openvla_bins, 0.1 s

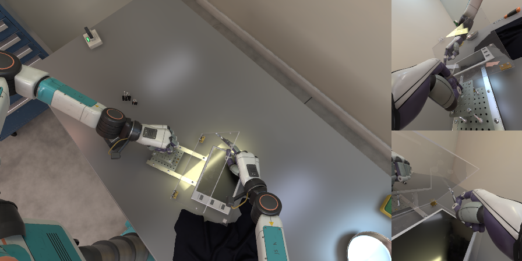R 112 98 847, -38 -4 93, 11 -99 0, 0, tips 33 78 94, 30 107 117, 5 29 74, -8 26 69, -19 29 65. L -82 71 858, 39 44 81, -91 6 41, 0, tips 21 -44 80, 19 -41 115, 6 -36 87, -9 -31 78, -20 -32 71. Camera 886, -8 -36 -93

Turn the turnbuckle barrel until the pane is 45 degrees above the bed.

124 126 135 128 128 128 0 128 128 128 128 128 128 128 128 128 128 128 128 128 128 128 128 128 128 128 128 128 0 128 128 128 128 128 128 128 128 128 128 128 128 128 128 128
